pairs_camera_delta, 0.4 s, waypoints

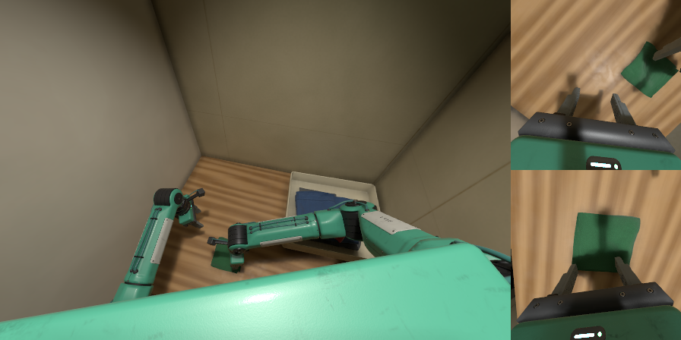R -84 353 784, -14 63 76, -9 -78 62, 72. L -242 207 822, 26 53 81, 32 74 -59, 60. Base. Head -9 52. Camera 880, 0 -62 -79

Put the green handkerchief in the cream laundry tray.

R: position x=-5 y=-6 z=+2 rotation rx=+0.7 ry=-5.9 rz=-8.9 | L: position x=+1 y=+0 z=+0 rotation rx=+0.0 ry=+0.0 rz=+0.1 | base forward=+0 left=+0 turn_left=+0.0 | head pan=+0.1 tilt=+0.2
